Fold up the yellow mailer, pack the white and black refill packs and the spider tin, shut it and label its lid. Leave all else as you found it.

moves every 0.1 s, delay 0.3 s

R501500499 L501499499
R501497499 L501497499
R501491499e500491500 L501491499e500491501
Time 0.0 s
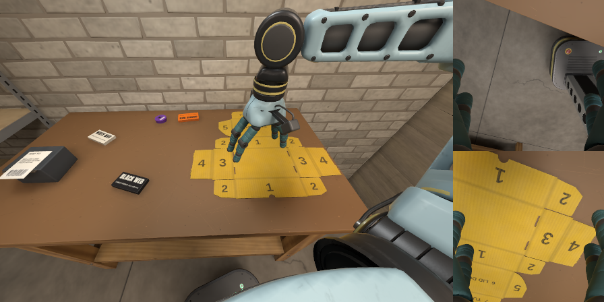C546 R522567321500600500407501463112t519434631i519566631m481566631r481434631e594510294 L375562266500600500593500537112t519566631i519434631m481434631r481566631e388526193 E478546

R501482500e500482500 L501482499e500482500
R501473499e499475500 L501473499e500474501
R501469499e499473500 L501468499e501470501
R501469499e499473500 L501469499e501471501
R501472499e499473500 L501472499e501472501
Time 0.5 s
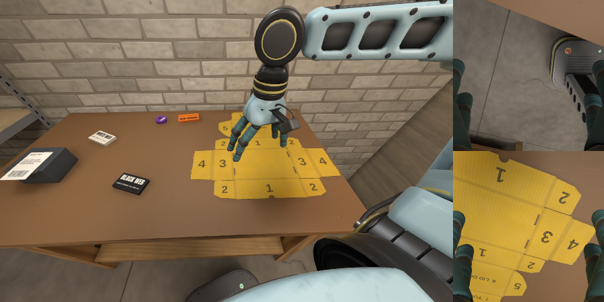C546 R522566321500600500407501463112t519434631i519566631m481566631r481434631e594510294 L375562266500600500593500537112t519566631i519434631m481434631r481566631e388525193 E478546

R501474499e500474500 L501474499e500474501
R501475499e500474500 L501474499e500474501
R501478499e500475501 L501477499e499476500
R501485499e500480502 L501485499e498482500
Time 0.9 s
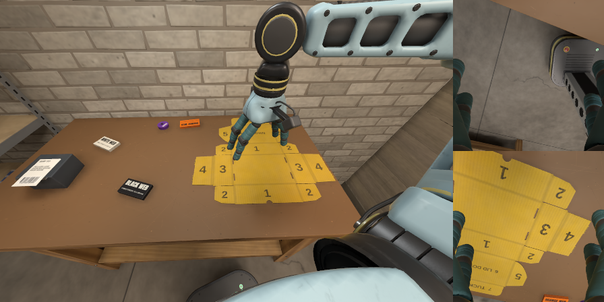C546 R522565321500600500407501463112t519434631i519566631m481566631r481434631e594509294 L375561266500600500593500537112t519566631i519434631m481434631r481566631e388525193 E478546

hold
hold
hold
hold
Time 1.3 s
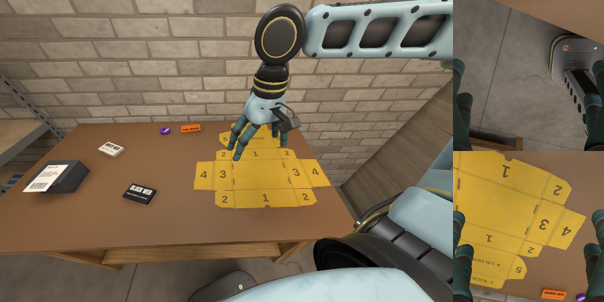C546 R522566321500600500407501463112t519434631i519566631m481566631r481434631e594509294 L375562266500600500593500537112t519566631i519434631m481434631r481566631e388525193 E478546

L502498499
hold
hold
hold
hold
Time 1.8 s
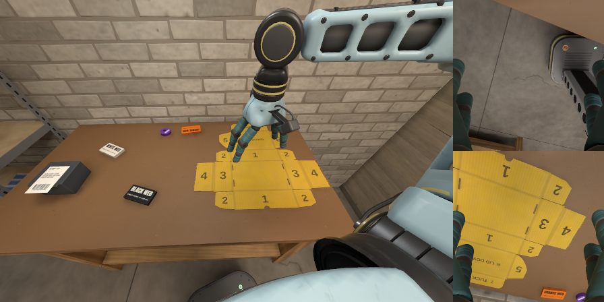C546 R522567321501600500407501463112t519434631i519566631m481566631r481434631e594510294 L375562266500600500593500537112t519566631i519434631m481434631r481566631e388526193 E478546

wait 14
R502500500
R506500503500502501500
R511501507501504502500e509503494
R519502512501507504500e515505489
R526504516501509506500e521509485
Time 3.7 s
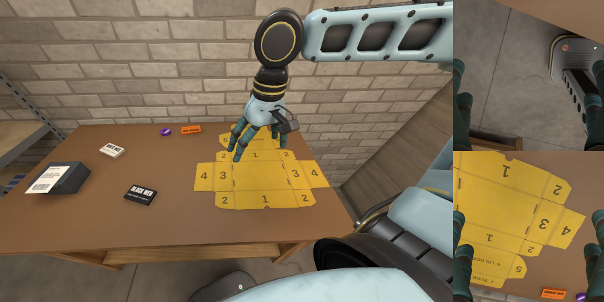C546 R522567321500600500407501463112t519434631i519566631m481566631r481434631e594510294 L375562266500600500593500537112t519566631i519434631m481434631r481566631e388526193 E478546

R532507518500511509500e527514482
R536511519500511511500e530521481
R536517518499512513500e532527480
R533523515498510514500e532533482
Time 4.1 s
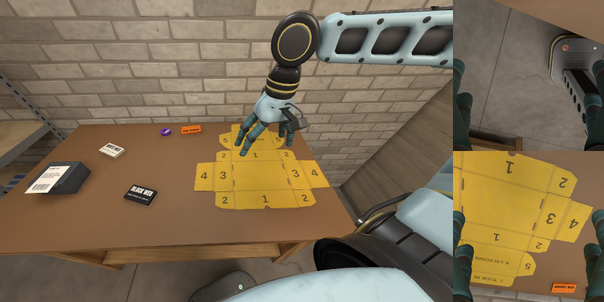C546 R529568326495600501404496471112t519434631i519566631m481566631r481434631e599512291 L375562266500600500593500537112t519566631i519434631m481434631r481566631e388526193 E478546

R526529511497509516500e530540485
R516534506496505517500e526544490
R504539502495502518500e521548495
R491540497495498518500e514549502 L500500499
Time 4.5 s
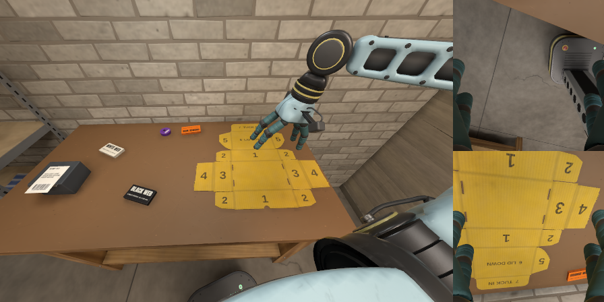C546 R540574332479598501404479484112t519434631i519566631m481566631r481434631e610521285 L375562266500600500593500537112t519566631i519434631m481434631r481566631e387526193 E478546

R478540492495494517500e508549509
R469537487495491515500e502545515
R463533484496489513500e497539519
R462528482497488511500
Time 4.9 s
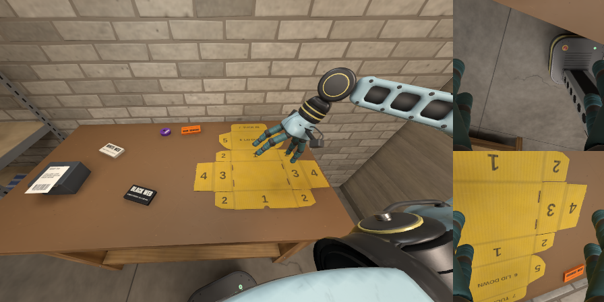C546 R540587333458590495410457488112t519434631i519566631m481566631r481434631e618537282 L375562267500600500593500537112t519566631i519434631m481434631r481566631e387526193 E478546

R464523481498488509500
R468519481499489507500e491523519
R474514484499491505500e491515516
R481509487500493503500e493507513
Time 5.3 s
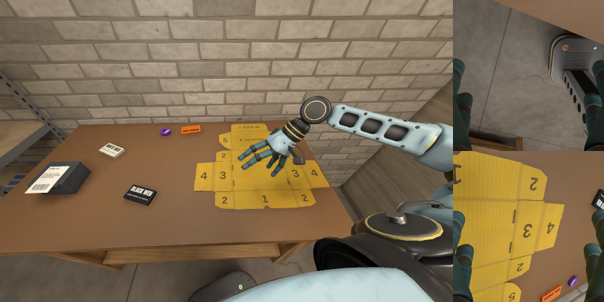C546 R528598328446582485420443479112t519434631i519566631m481566631r481434631e618551288 L375562266500600500593500537112t519566631i519434631m481434631r481566631e387526193 E478546

R489506492500495502500
hold
R499500498
hold
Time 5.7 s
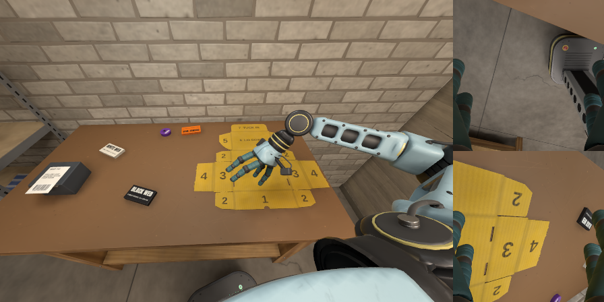C546 R519603323443579478426439472112t519434631i519566631m481566631r481434631e615558293 L375563266500600500593500537112t519566631i519434631m481434631r481566631e387526193 E478546

hold
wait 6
L502502501502500498500
R501499499 L505507506505499495500
L510514513509498489500e496512499
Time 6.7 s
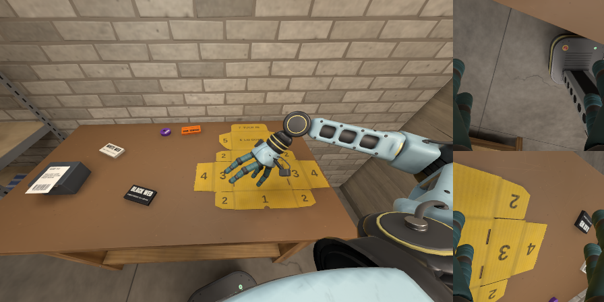C546 R518604322443579477427438471112t519434631i519566631m481566631r481434631e614558294 L375563266500600500593500537112t519566631i519434631m481434631r481566631e387526193 E478546

L516520522514496482500e494518498
L522523532519493475500e491527498
R501500499 L530524542524490467500e489536498
L536521552527487460500e488546500
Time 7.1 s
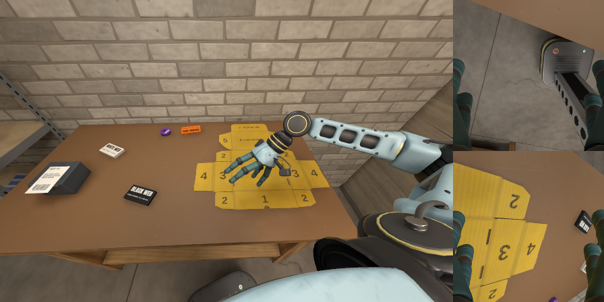C546 R518603322443579477427438471112t519434631i519566631m481566631r481434631e614558294 L377566270508599507592490538112t519566631i519434631m481434631r481566631e386528193 E478546

L542514562529483453500e488554505
L544505571529478446500e490561511
L543496577526474438500e493566516
L538491582520470432500e497568526
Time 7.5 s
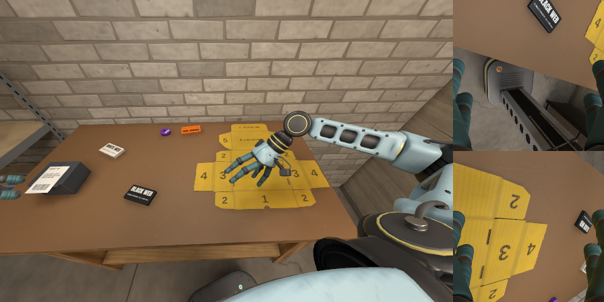C546 R518603322443579477427438471112t519434631i519566631m481566631r481434631e614558294 L388573285542583536574446540112t519566631i519434631m481434631r481566631e383539192 E478546

L534492585511468427500e502567535
L533501587501468424500e508566544
L540518587488470424500e515563553
L556540584475474426500e523559561
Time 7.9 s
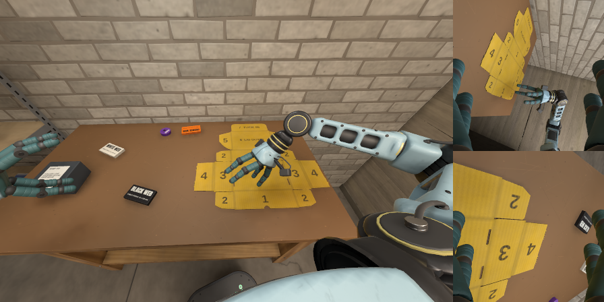C546 R518603322443579477427438470112t519434631i519566631m481566631r481434631e615558294 L403571313567526570505405530112t519566631i519434631m481434631r481566631e381560198 E478546

L580560576462480432500
L598573562453485441500e535540570
L594572546447486452500e534523568
L570562531444484464500e528504563
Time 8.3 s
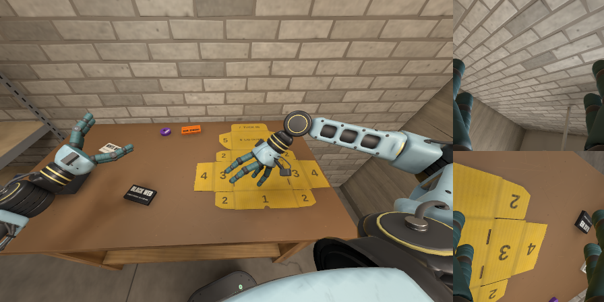C546 R518603322443579477427438471112t519434631i519566631m481566631r481434631e615558294 L417577343542487590421445529112t519566631i519434631m481434631r481566631e384582215 E478546

L541547517444481474500
R499499498 L522535503445481482500
L516525488446482488500e514471547
L516517474448485493500e513467543
